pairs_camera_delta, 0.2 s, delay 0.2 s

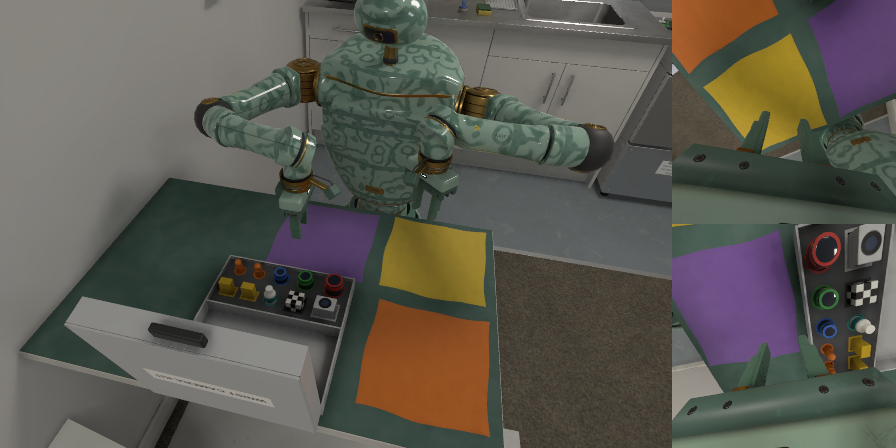R -84 5 967, -1 73 69, -22 67 -71, 41. L 201 -33 958, -1 73 69, -58 -56 59, 40. Base. Camera 798, 1 -73 -69

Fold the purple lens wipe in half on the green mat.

R: position x=-12 y=-21 z=+30 rotation rx=+0.3 ry=+0.0 rz=-0.1 | L: position x=-42 y=+3 z=+22 rotation rx=-0.4 ry=+10.7 rz=+10.4 | base forward=+0 left=+0 turn_left=+0.0
